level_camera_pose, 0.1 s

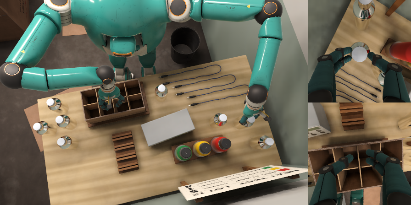R -193 1083 222, -4 95 -31, -99 -9 -14, 30, tips 0 -24 145, 12 23 147, -12 23 147. L 437 1083 162, 23 94 -25, -78 2 -63, 38, tips 0 28 146, 12 -26 147, -12 -27 147. Base. Camera 1238, 0 98 21, 100 0 0
R452771306496595469401491486030t500500500i500500500m500500500 L609771290523594475422502437038t500500500i500500500m500500500 B500500500

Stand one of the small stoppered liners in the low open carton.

R446761304495595469401493493062t500485500i500515500m500516500 L609771290523594475422502437028t500495500i500506500m500505500
